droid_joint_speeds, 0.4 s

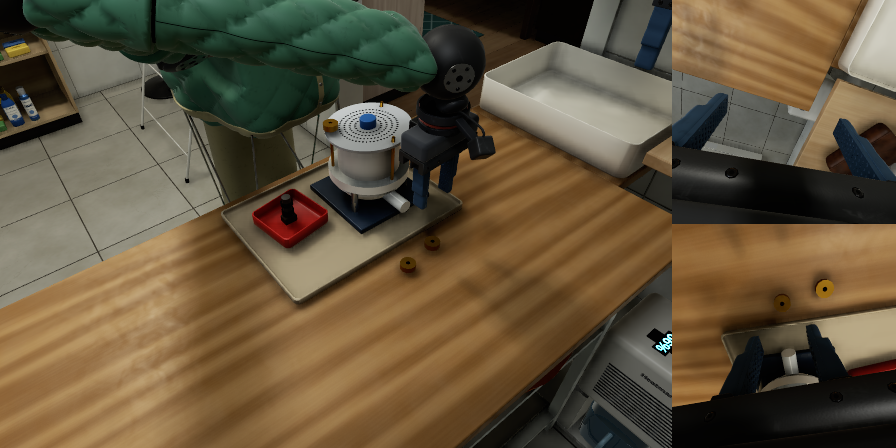R joints -50 141 53 110 -64 72 59, 720 -178 115, -1 1 -100, -4 -100 -1, 46. L joints 119 21 -102 71 116 -98 49, 886 55 321, 0 0 -100, 0 100 0, 110. Torso joints 475. Camera 1071 -658 604, -56 46 -69, 67 75 -5

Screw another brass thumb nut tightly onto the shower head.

[-0.23, 0.02, -0.03, 0.01, -0.22, -0.17, -1.03, 0.58, 0.00, 0.00, 0.00, 0.00, 0.00, 0.00, 0.00, 0.00, 0.000]
